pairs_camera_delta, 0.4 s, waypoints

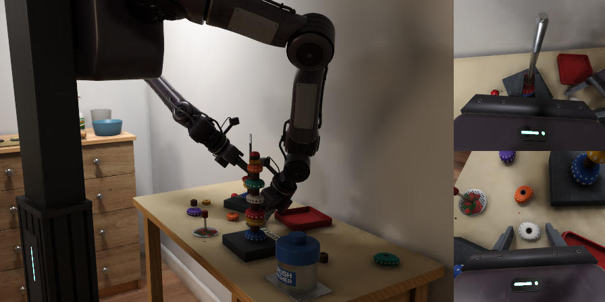R 91 193 1243, -44 74 51, 62 -16 77, 68. L 73 63 1383, 71 61 35, 30 18 -94, 20. Base. Camera 1214, -2 -98 -20

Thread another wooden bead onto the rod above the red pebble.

R: position x=+0 y=+2 z=+1 rotation rx=+0.1 ry=+0.0 rz=-0.1 grip=-40 | L: position x=+0 y=+2 z=+0 rotation rx=+0.0 ry=+0.0 rz=+0.1 grip=+20 | base forward=+0 left=+0 turn_left=+0.0
